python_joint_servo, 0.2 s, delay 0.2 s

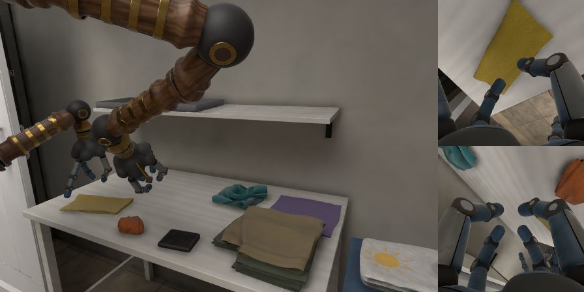R joints 56 77 -139 130 -4 -63 5, 563 -178 197, 67 16 -73, -27 96 -4, 40, tips 0 -30 179, 30 0 179, 0 30 179, -30 0 179. L joints 9 5 -28 110 -8 -104 111, 593 123 145, 22 10 -97, 8 -99 -9, 36, tips 0 28 179, 146 0 157, 0 -28 179, -146 0 158. Torso joints 544. Base. Camera -153 -836 545, 85 46 -25, 47 -88 -3
right.servo_j([0.983, 1.352, -2.422, 2.271, -0.061, -1.107, 0.094])
right.gripper.move(0.040)
right.move_thumb(0.000, -0.030, 0.179)
right.move_index(0.030, 0.000, 0.179)
right.move_middle(0.000, 0.030, 0.179)
right.move_ring(-0.030, 0.000, 0.179)
left.servo_j([0.149, 0.087, -0.492, 1.916, -0.135, -1.809, 1.942])
left.gripper.move(0.036)
left.move_thumb(0.000, 0.028, 0.179)
left.move_index(0.146, 0.000, 0.157)
left.move_middle(0.000, -0.028, 0.179)
left.move_ring(-0.146, 0.000, 0.158)
torso.move(0.544)
base.move(0.000, 0.000, 0.000)

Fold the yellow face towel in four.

right.servo_j([1.054, 1.343, -2.371, 2.225, -0.006, -1.019, 0.162])
right.gripper.move(0.041)
left.servo_j([0.090, 0.204, -0.491, 1.773, -0.047, -1.865, 2.105])
left.move_ring(-0.146, 0.000, 0.157)
